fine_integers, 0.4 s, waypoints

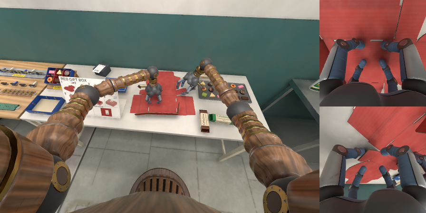R 843 -132 912, -2 43 -90, -5 90 43, 70, tips 0 -45 179, 45 0 179, 0 45 179, -45 0 179. L 745 109 871, 0 0 -100, 67 74 0, 70, tips 0 45 179, 45 0 179, 0 -45 179, -45 0 179. Base. Head 5 55. Camera 106 5 1683, 57 5 -82, 9 -100 0
84282,-13211,91161,780,-30529,-6828,7019,0,-4498,17890,4469,30,17903,-1,4481,17935,-4469,26,17884,74536,10895,87102,-11350,-29284,19,6975,0,4468,17895,4457,-6,17884,-15,-4467,17886,-4473,5,17878,0,0,0,861,9606

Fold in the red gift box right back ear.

84164,-9248,93967,785,-30516,-6815,6988,0,-4468,17919,4476,28,17897,-4,4484,17930,-4467,54,17900,74434,10888,85518,-11310,-29286,21,7326,0,4558,17890,4662,87,18062,-197,-4798,17991,-5471,200,18085,1,5,1,848,9608
